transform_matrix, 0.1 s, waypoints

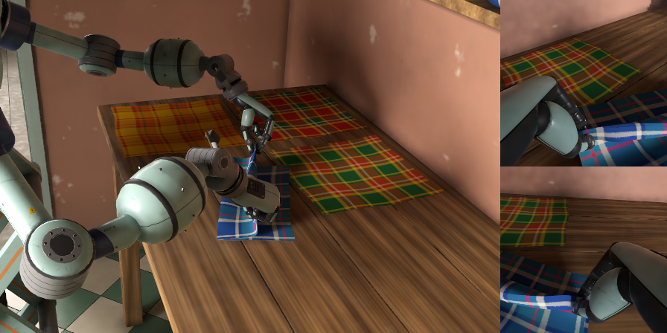R 579 -266 53, 10 45 -89, 94 -33 -6, 0, tips 16 37 125, 16 53 126, 6 44 66, -10 42 59. L 677 8 55, -20 -42 -88, -94 32 6, 0, tips 15 -37 124, 17 -52 125, 7 -45 66, -10 -42 59. Camera 178 -1260 742, 31 82 -48, 94 -34 4
right matrix: 0.319 0.942 0.105 0.579 0.831 -0.331 0.447 -0.266 0.455 -0.055 -0.889 0.053; gripper: 0.000; thumb: 0.016 0.037 0.125; index: 0.016 0.053 0.126; middle: 0.006 0.044 0.066; ring: -0.010 0.042 0.059
left matrix: -0.260 -0.944 -0.204 0.677 -0.848 0.324 -0.419 0.008 0.462 0.064 -0.885 0.055; gripper: 0.000; thumb: 0.015 -0.037 0.124; index: 0.017 -0.052 0.125; middle: 0.007 -0.045 0.066; ring: -0.010 -0.042 0.059

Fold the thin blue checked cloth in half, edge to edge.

right matrix: 0.322 0.941 0.100 0.595 0.831 -0.332 0.446 -0.274 0.453 -0.061 -0.889 0.023; thumb: 0.016 0.043 0.123; index: 0.017 0.047 0.123; ring: -0.010 0.042 0.058
left matrix: -0.260 -0.945 -0.200 0.695 -0.849 0.322 -0.418 0.004 0.459 0.061 -0.886 0.027; gripper: 0.001; thumb: 0.015 -0.043 0.122; index: 0.018 -0.047 0.123; middle: 0.007 -0.045 0.064
